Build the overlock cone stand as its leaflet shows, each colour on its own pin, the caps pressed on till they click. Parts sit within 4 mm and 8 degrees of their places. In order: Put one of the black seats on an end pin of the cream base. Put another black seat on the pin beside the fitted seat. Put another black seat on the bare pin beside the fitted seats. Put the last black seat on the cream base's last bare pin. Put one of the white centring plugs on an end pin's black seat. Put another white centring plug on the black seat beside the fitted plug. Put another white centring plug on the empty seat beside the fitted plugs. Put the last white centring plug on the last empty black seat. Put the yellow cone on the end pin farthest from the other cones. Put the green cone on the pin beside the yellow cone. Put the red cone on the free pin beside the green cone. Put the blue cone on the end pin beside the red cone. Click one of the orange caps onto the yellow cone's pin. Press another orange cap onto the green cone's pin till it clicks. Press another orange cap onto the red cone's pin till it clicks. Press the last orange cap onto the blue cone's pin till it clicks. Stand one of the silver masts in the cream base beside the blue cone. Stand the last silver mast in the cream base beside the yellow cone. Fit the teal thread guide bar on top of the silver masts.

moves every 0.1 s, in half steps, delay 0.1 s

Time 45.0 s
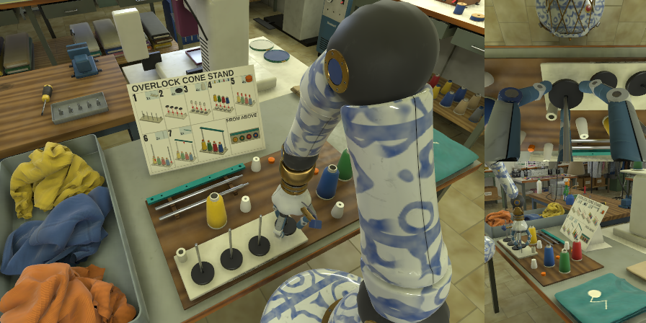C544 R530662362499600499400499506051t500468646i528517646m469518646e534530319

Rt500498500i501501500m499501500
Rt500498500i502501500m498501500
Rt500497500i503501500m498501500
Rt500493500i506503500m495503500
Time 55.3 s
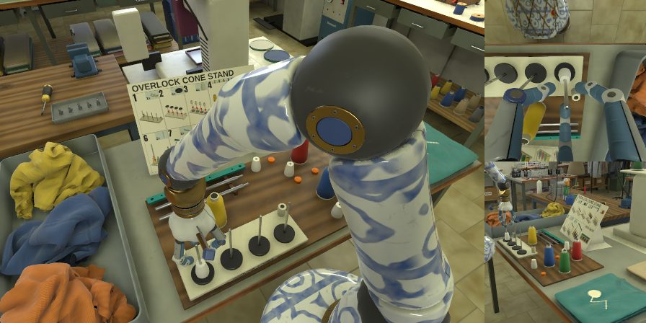C544 R476644336499600497400499506036t500474646i523513646m478512646e525528300

R538408521500494498500
R565430531500492498500
R588460539500490498500
R598488544500486498500
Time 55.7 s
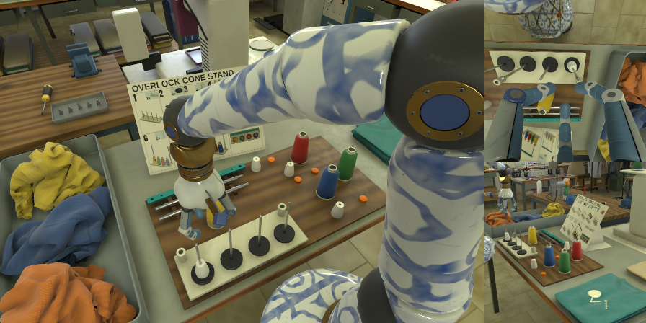C544 R484624340499600497400499502036t500474646i523513646m478512646e540523297

R602506548500486498500
R604514548502486498500
R602520546502486498500
R602524544502486498500
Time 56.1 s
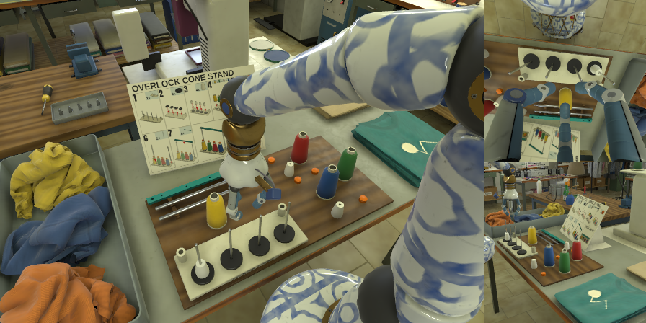C544 R505624350499600497400499492036t500474646i523513646m478512646e550522297

R600530546502488498500
R600536544502488498500
R598540544502486498500
R598542544502486500500
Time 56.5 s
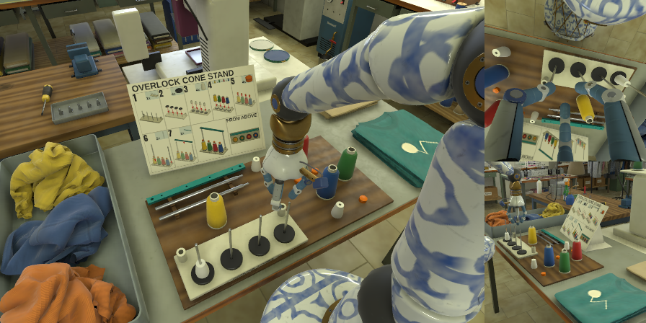C544 R526630360500600498401499483036t500474646i523513646m478512646e551522299

R596542544502488500500e465510543
R596542542502488498500
R596542542504488498500
R600544544504488498500
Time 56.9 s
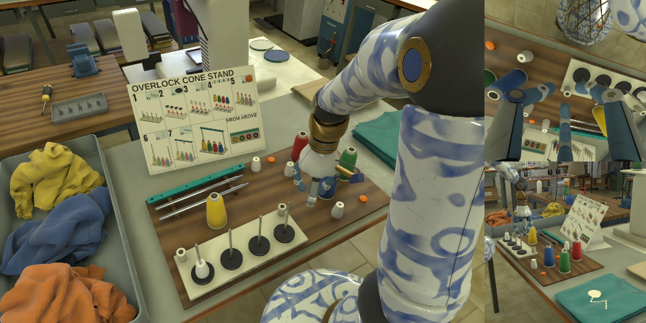C544 R546639369499600498404499474036t500474646i523513646m478512646e544524308

R598546544502488498500
R592550541502488498500
R565556529502492500500
R539556515502494500500
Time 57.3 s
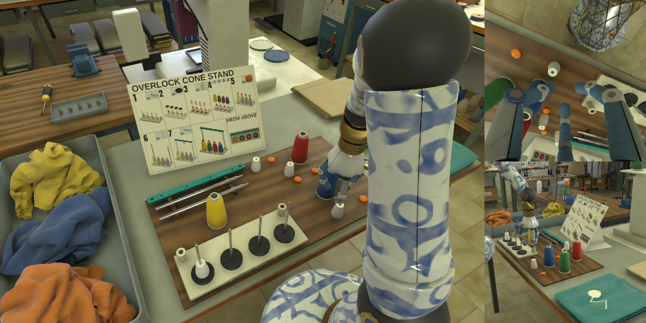C544 R566649379500600499406499465036t500474646i523513646m478512646e543530325

R517538507
hold
hold
hold
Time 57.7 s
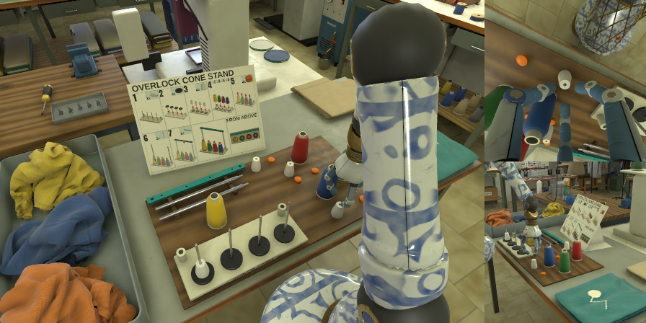C544 R571657381500600499407499463036t500474646i523513646m478512646e544534333

R502516500e493508513
R502534500
R502540500
R502538500
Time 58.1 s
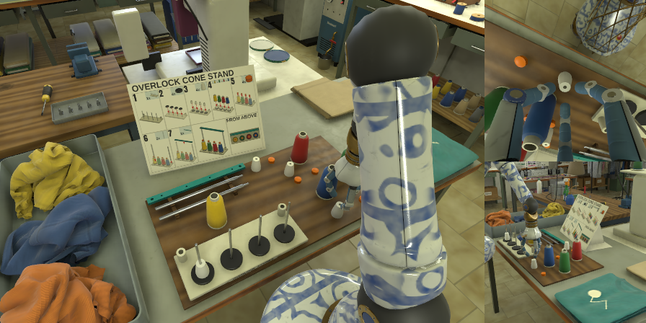C544 R571660381500600500407500463036t500474646i523513646m478512646e544536336

R500530498
R500520500
R500510500
hold
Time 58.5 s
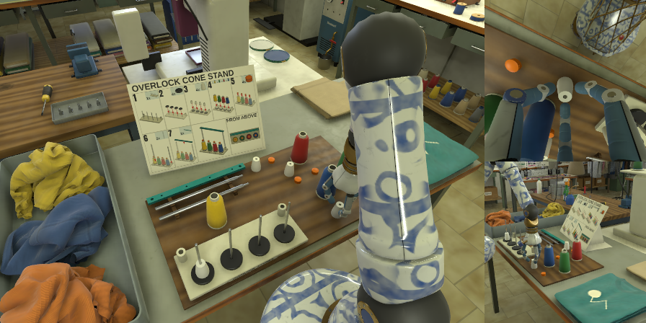C544 R571667381500600500407500463036t500474646i523513646m478512646e544539340

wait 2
Rt500504500i495498500m504498500
Rt500510500i490495500m509495500
R500498500t500511500i490494500m509495500
Rt500501500i497498499m503499499
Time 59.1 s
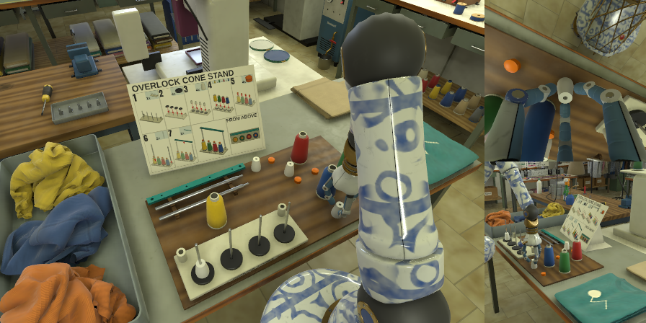C544 R571667381500600500407500463028t500478646i519511647m481511646e545539340

Rt500503498i494496496m506497497
Rt500506497i491495495m509495495
R498486498
R496460498500502500500
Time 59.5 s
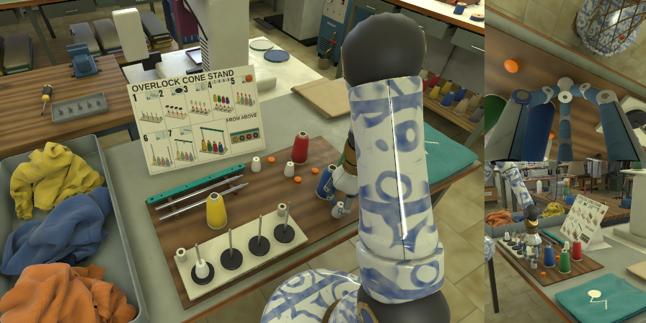C544 R571667381500600500407500463019t500482646i515508646m485508646e545539340

R483432491500504500500
R465416485500506500500
R450408478500508500500
R444410475500508500500
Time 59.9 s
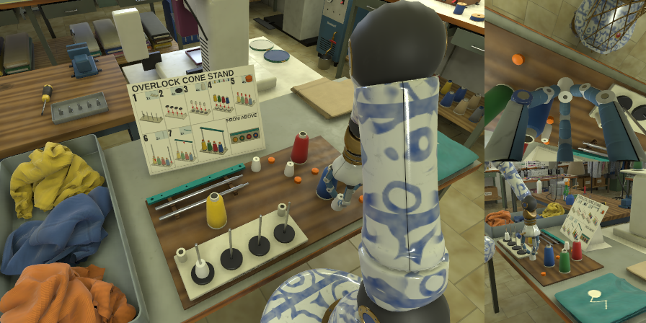C544 R567654379500600501406500465018t500483646i515508646m485508646e543532329

R440412473498510500500
R435416469498510500500
R429424468498510500500
R423432464498512500500
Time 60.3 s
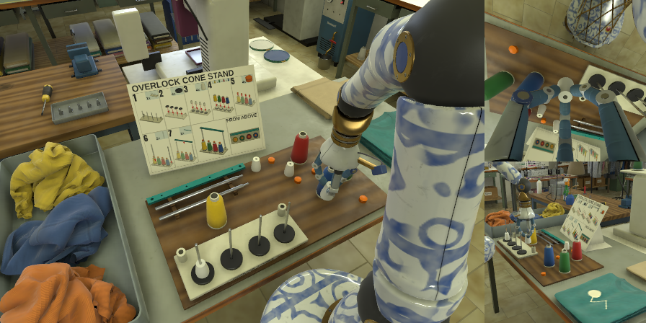C544 R555635373500600501404500472018t500483646i515508646m485508646e547524308

R414444461498514500500
R406458458498516500500
R402472454498516500500
R402484454498516500500
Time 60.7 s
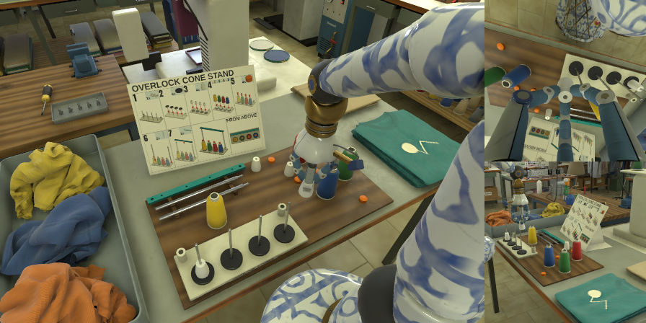C544 R537623365500600501402500482018t500483646i515508646m485508645e557522295

R398496452498516502500
R398506452498516502500
R400512454498516502500
R400516454498516502500
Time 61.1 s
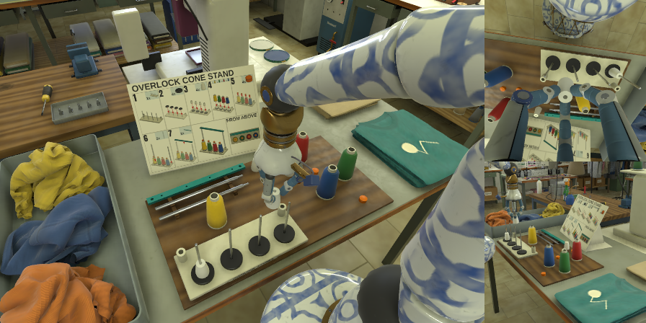C544 R516622354501600501400501493018t500483646i515508646m485508646e556522294

R408514457498514502500
R421512462498512502500
R448508474500508502500
R475504488500504502500m509497497
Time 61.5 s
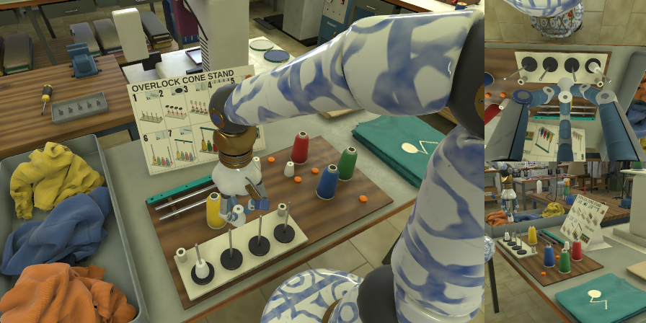C544 R497625345501600500400501504018t500483646i515508646m485508645e548522296

hold
hold
hold
R500506500496500498500
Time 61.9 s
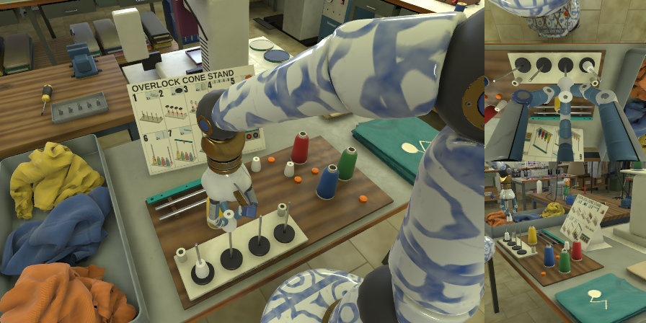C544 R494625344500600500400500506018t500483646i515509646m486509646e547522296

R500512502
R500516502498500498500
R502520500
R500524500
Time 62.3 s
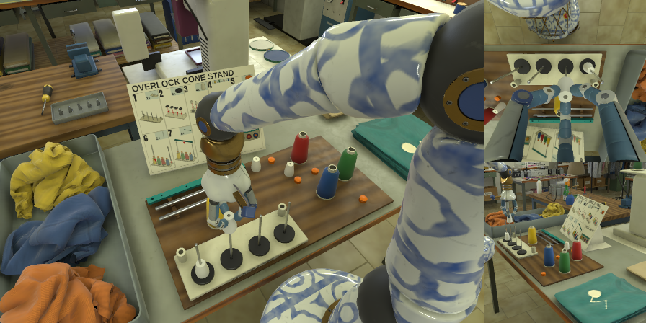C544 R494627344501600498400501506018t500483646i515508646m486509646e544523298

R498530500
R500554500
R502576500e447514516
R502590500
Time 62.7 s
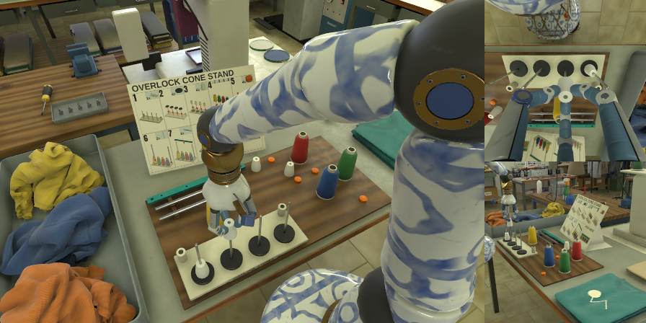C544 R494635344501600498400501506018t500483646i515508646m486509646e539524300

R500590498
R502582500
R502568500
R502548500t500504498i491496496m508496495
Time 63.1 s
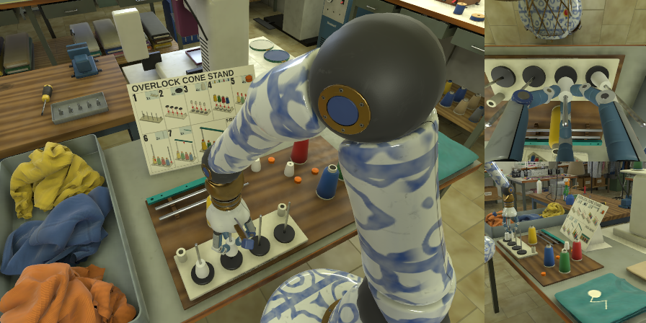C544 R494654344502600498400502506018t500483646i515509646m486509646e526528305

R502530498
R502514498
hold
hold
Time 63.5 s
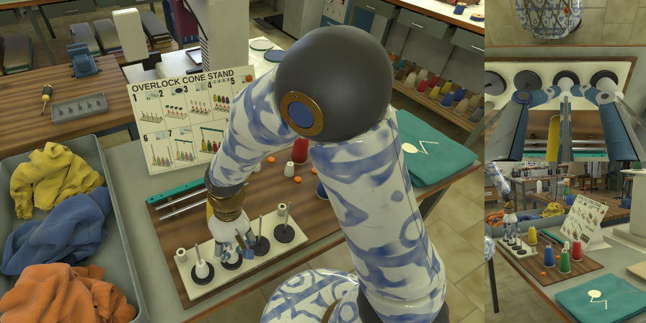C544 R494662344501600498400501506018t500483645i515509646m485509646e521531309

Rt500503499i493496497m507496497
Rt500501500i498499499m502499499
Rt500499500i501500500m499500500
Rt500499500i501501500m499501500
Rt500498500i502501500m499501500
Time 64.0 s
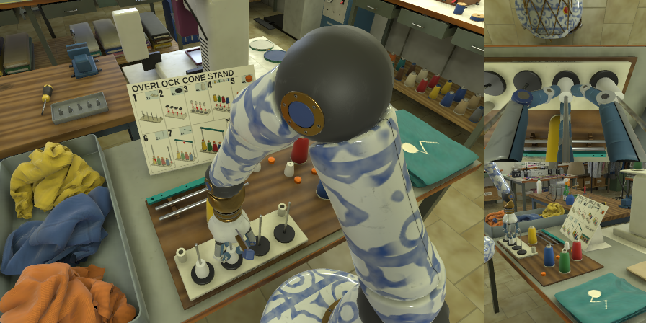C544 R494661344501600498400501506020t500483646i516510646m484510646e521531309

Rt500497500i502501500m498501500
Rt500495500i505502500m496502500
Rt500495500i505502500m495502500
Rt500495500
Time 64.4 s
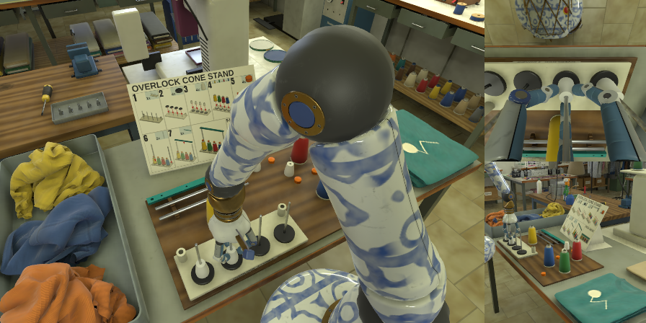C544 R494661344501600498400501506026t500479646i518511646m482511646e521531309

Rt500497500
R500494500t500498501
R498470502
R498442502
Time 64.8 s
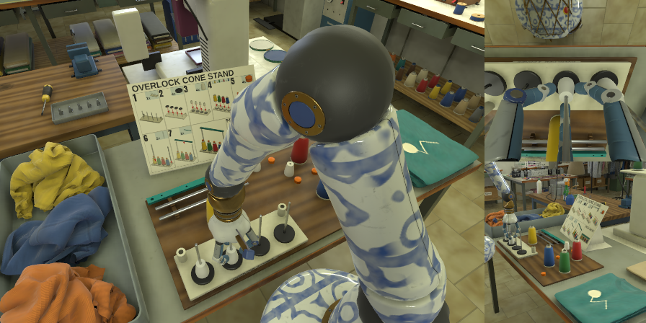C544 R494661344501600498400501506035t500474646i522513646m478512646e521531309

R500414502
R500398506
R508396519
R519404537
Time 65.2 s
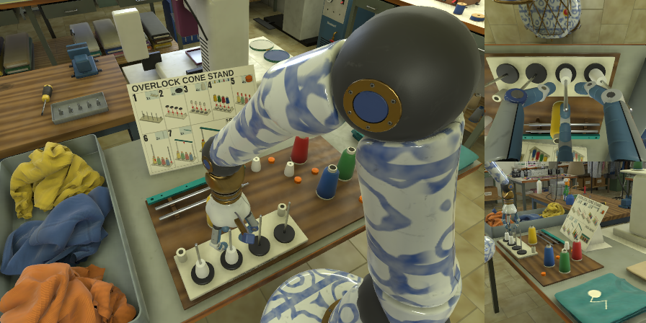C544 R494644345501600499400501506035t500474647i522513646m478513646e533525302

R537432561
R551462582
R558490594
R560508595
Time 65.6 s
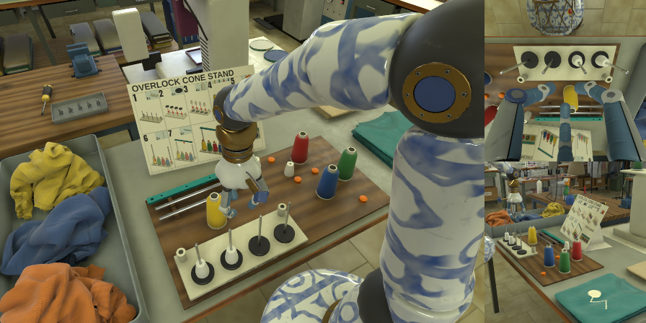C544 R501629357501600498400501506035t500474647i522513646m478513646e540524301

R560522593502500500500
R558530592e462524555
R556536592
R556540592
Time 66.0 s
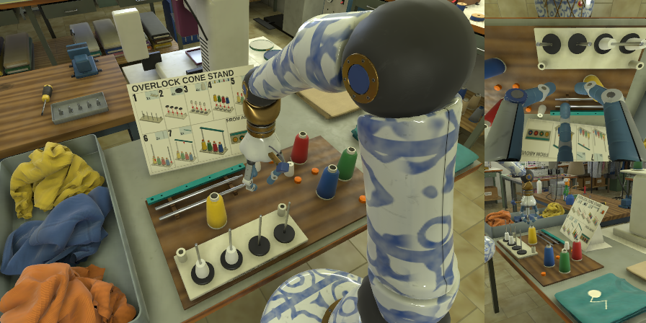C544 R513633377500600498400501506035t500474647i522513646m478513646e534527312

R558544590
R557548588
R555548586504500502500
R553550588
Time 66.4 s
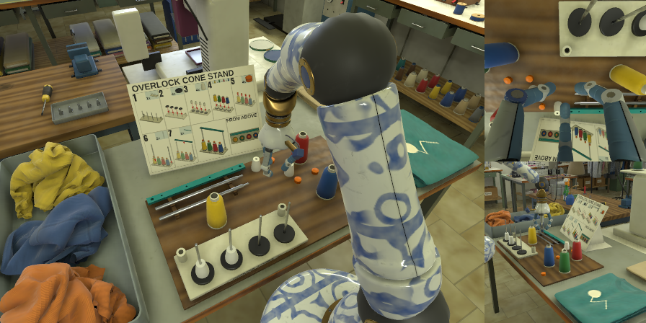C544 R525642396501600498400501506035t500474647i522513646m478513646e529536328

R553550588
R553550586
R546542574
R537532557e510546545
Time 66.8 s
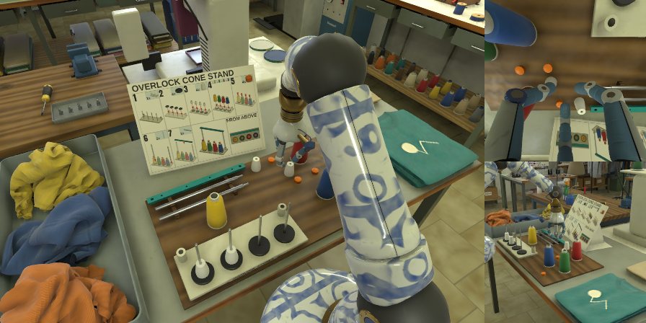C544 R536652415500600499400500505035t500474647i522513646m478513646e531548346

R521520532
hold
hold
hold
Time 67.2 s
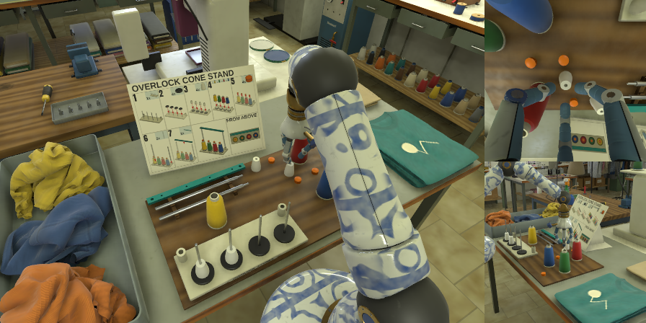C544 R541657423500600499400500505035t500474647i522513646m478513646e532554352

hold
hold
R500516500
R500532500
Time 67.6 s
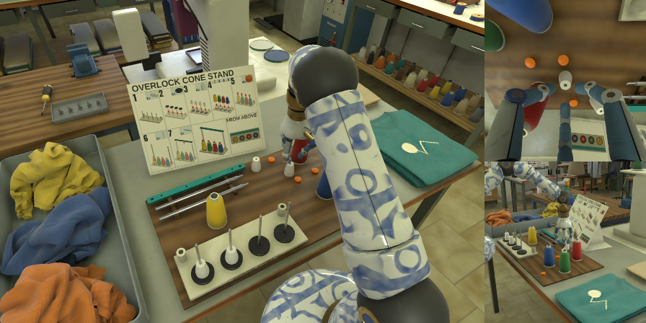C544 R541657422500600500400500505035t500474647i522513646m478513646e532554352

R500540500
R500538500
R502530500
R502520500
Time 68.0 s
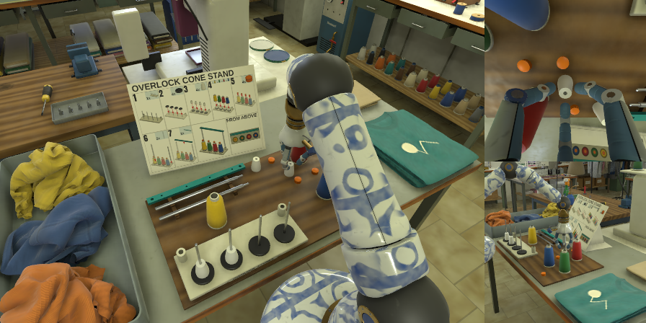C544 R541665423500600500400500505035t500474647i522513646m478513646e532558355

R500510500
hold
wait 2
Rt500506500i496497500m504498500
Rt500511500i491495500m509495500
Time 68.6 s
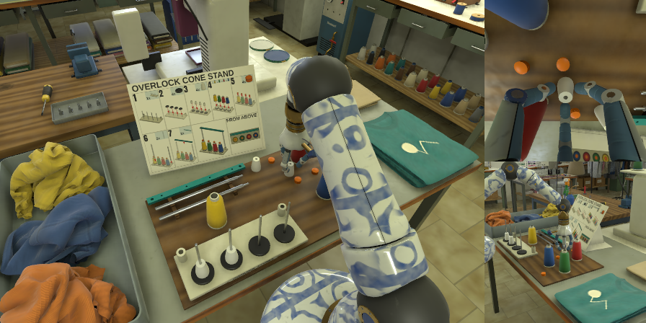C544 R541667423500600500400500505035t500474647i522513646m478513646e532559356

Rt500505500i497498500m503498500
Rt500504498i494497498m506497498
Rt500507496i490494495m509495495
Rt500507497i491495496m508495496
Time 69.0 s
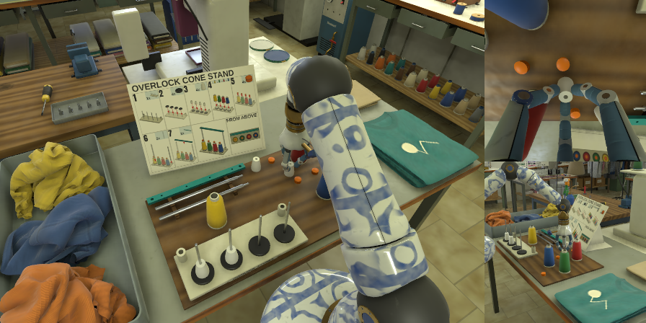C544 R541667423500600500400500505022t500482646i517509646m483509646e532559356

R500486496m507496497
R497462492
R488442473m508496497
R475436446
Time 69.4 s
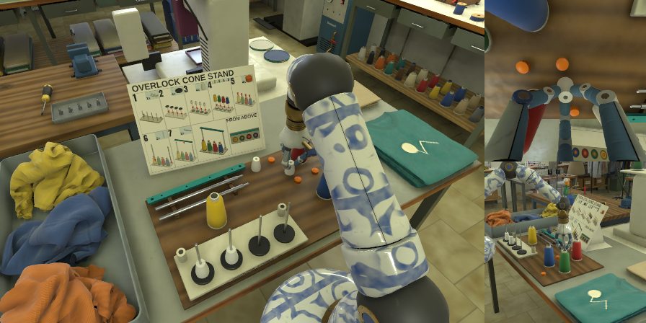C544 R541663422500600500400500505018t500483646i515509646m485508645e532557354

R468440424t500506498i492495497
R465444417i491495496
R463446413
R463448413m508496496e495444416
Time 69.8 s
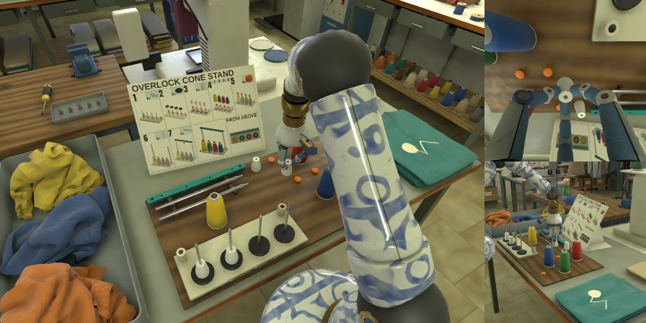C544 R535651408500600501400500506018t500483646i515508646m485508646e531543340

R461448411
R461448411
R463450413
R463448413
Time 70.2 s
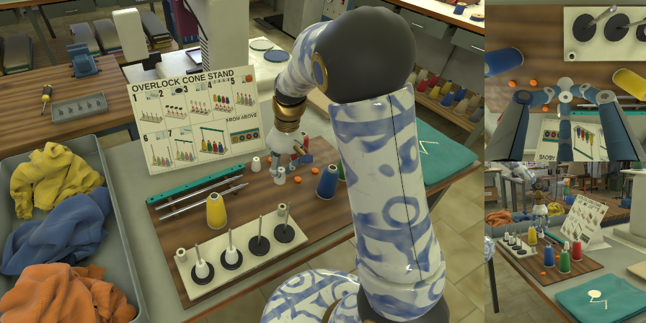C544 R527640389500600501400500506018t500483646i515509646m485508646e533531321

R463448413
R463448413
R461448411
R461450413
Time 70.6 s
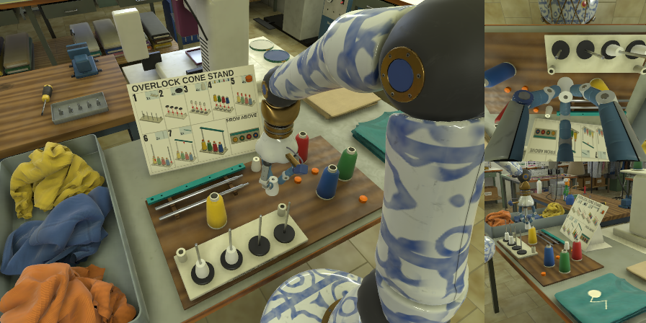C544 R519629370500600501400500506018t500483646i515508646m485509646e543524304

R468470426
R478504448
R485520469
R493514487
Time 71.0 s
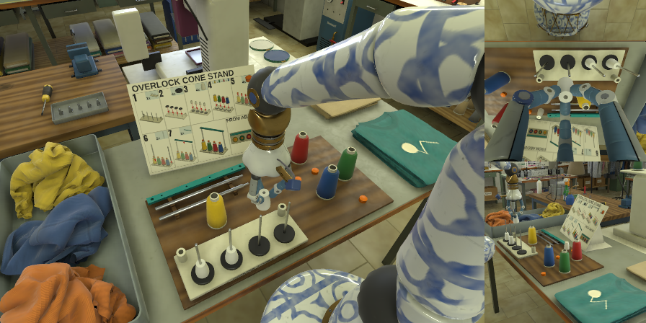C544 R513623355500600501400500506018t500483646i515508646m485509646e553522296

R500504496500500500500
hold
hold
R500506502496500500500
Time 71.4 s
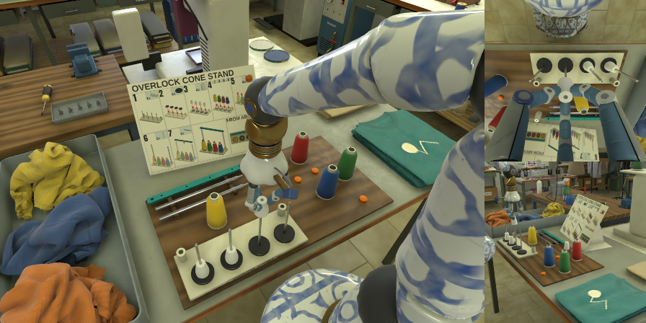C544 R512625353500600500400500506018t500483646i515508646m485509646e553522296

R500512502
R500516502498500500500
R500520500
R500524500
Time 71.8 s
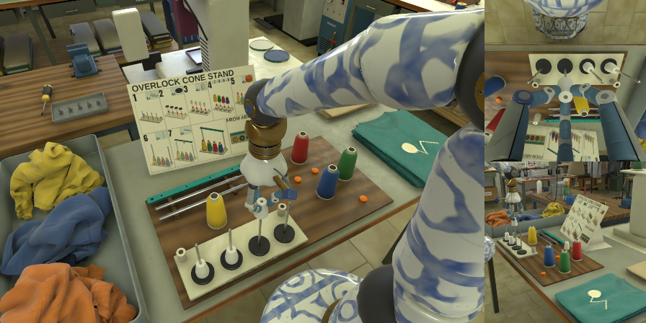C544 R512627353500600498400500506018t500483646i515508646m485509646e551522297

R500532500
R500554500
R500576500
R500588500
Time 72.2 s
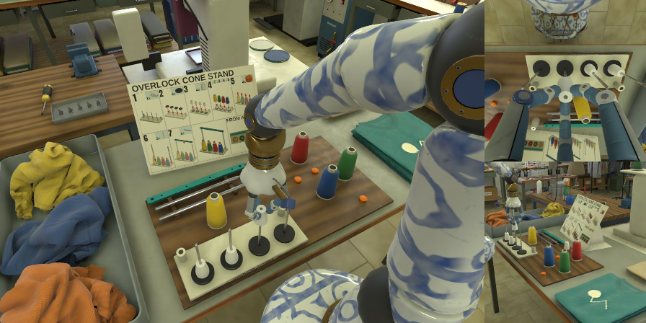C544 R512635353500600498400500506018t500483646i515508646m485508646e546523300

R502590500
R502580500
R502570500
R502548498e464518527
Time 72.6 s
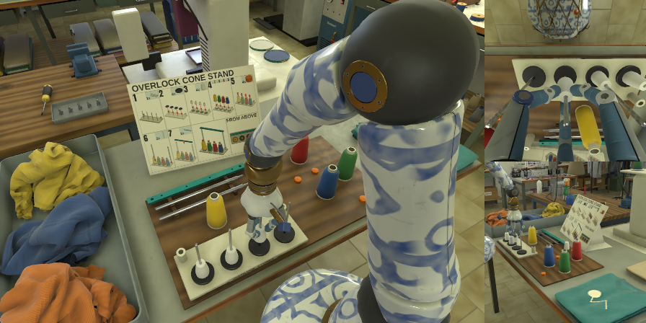C544 R512654353500600498400501506018t500483646i515509646m485509646e532527309

R502528498
R500512498
hold
hold
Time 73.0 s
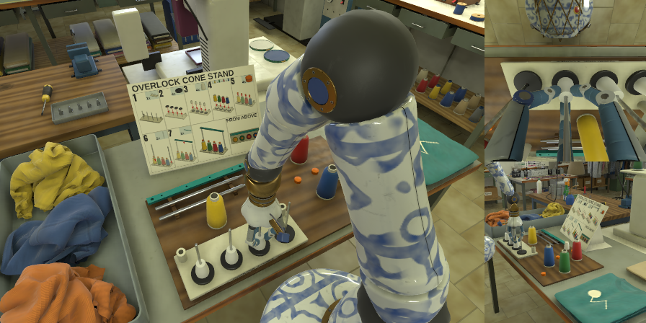C544 R512661353500600498400500506018t500484646i515509646m485509646e527530313

hold
Rt500503499i495497498m504498498
Rt500501500i499500500m501500500
Rt500499500i501500500m499500500
Rt500498500i502501500m499501500
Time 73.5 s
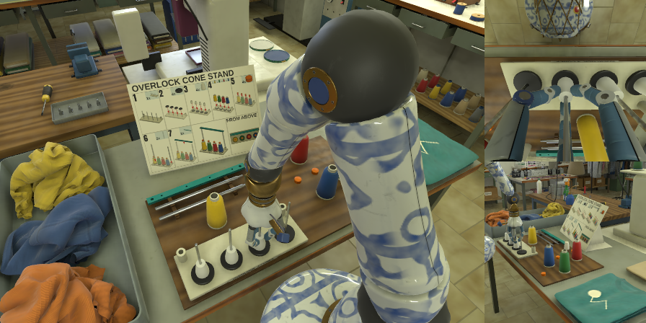C544 R512661353500600498400500506019t500483646i515509646m484509646e527530313

R500500500t500498500m498501500
Rt500497500i503501500m498501500
Rt500494500i505503500m495503500
Rt500494500
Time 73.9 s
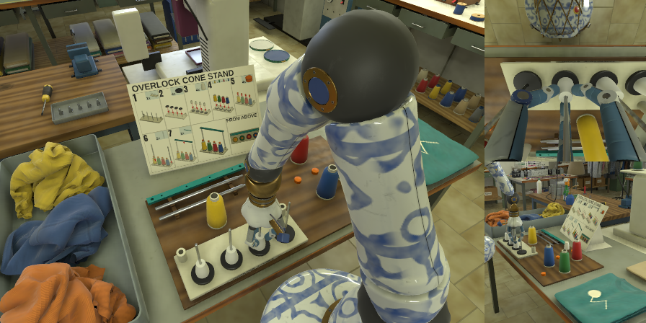C544 R512661353500600498400500506024t500481646i517510646m482510646e527530313

Rt500495500i504502500
hold
R500486500
R500460502
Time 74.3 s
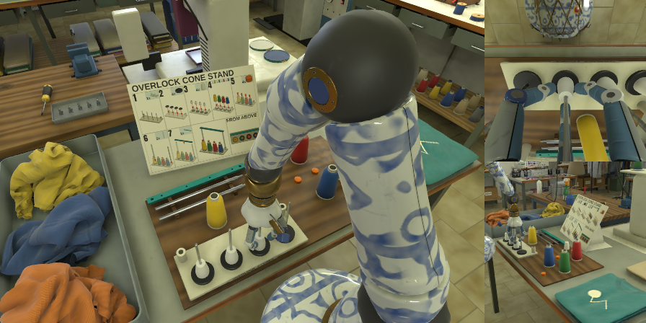C544 R512661353500600498400500506035t500474646i522513646m478513646e527530313

R500432502
R500410502
R499402512
R500402526
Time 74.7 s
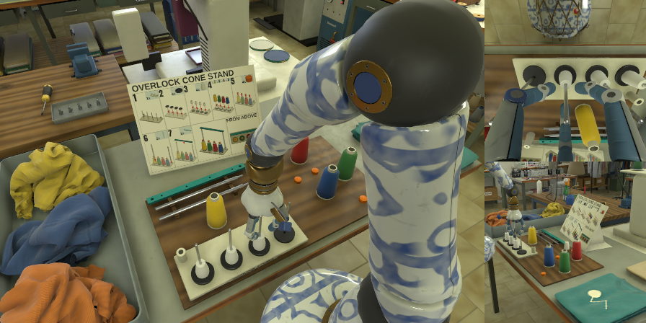C544 R512648353500600499400500506036t500474646i522513646m478513646e536525305

R502428552
R503470580
R502508600
R503528604
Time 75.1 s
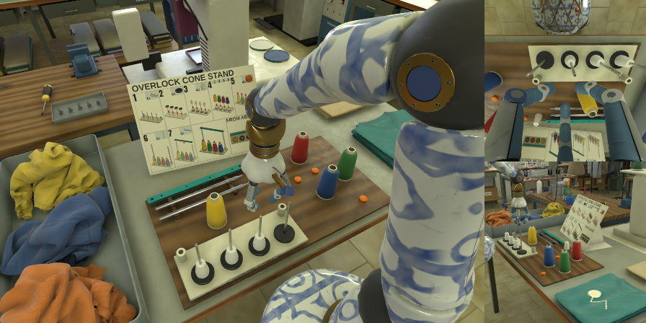C544 R512634363500600498400500506036t500474646i522513646m478513646e540524304

R504534600
R504538602
R502540602504500502500
R502540602e466556575
